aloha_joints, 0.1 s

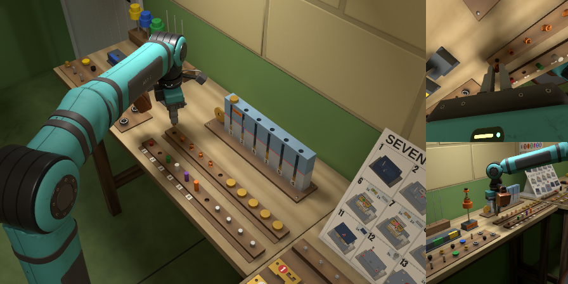R joints -19 0 103 0 77 -123, 621 198 64, -1 0 -100, -62 -79 0, 11. Camera -64 -468 885, 57 44 -70, 60 -80 -1
[-0.338, 0.006, 1.801, 0.003, 1.338, -2.139, 0.10]

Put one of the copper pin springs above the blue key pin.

[-0.307, -0.001, 1.706, 0.002, 1.440, -2.170, 0.07]
